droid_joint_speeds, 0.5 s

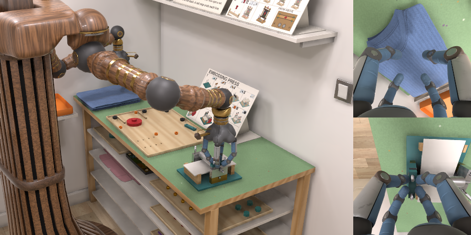R joints 94 89 -111 115 80 -71 -14, 469 -575 108, 0 1 -100, 80 60 1, 23, tips 0 -21 178, 22 2 178, 2 21 177, -21 -2 177. L joints 62 48 -58 93 44 -116 98, 665 507 137, 0 0 -100, 0 -100 0, 70, tips 0 45 179, 45 0 179, 0 -45 179, -45 0 179. Torso joints 372. Base. Camera -706 -1750 1030, 58 71 -40, 78 -62 1

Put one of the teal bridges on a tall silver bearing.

[-0.01, -0.01, -0.01, -0.01, -0.01, 0.00, 0.00, 0.96, 0.000, -0.002, 0.000, 0.000, 0.000, 0.000, 0.000, 0.000, 0.000, 0.000, 0.000, 0.000, 0.00, 0.00, 0.00, 0.00, 0.00, 0.00, 0.00, 0.64, 0.000, 0.000, 0.000, 0.000, 0.000, 0.000, 0.000, 0.000, 0.000, 0.000, 0.000, 0.000, 0.000, 0.000, 0.000, 0.000]
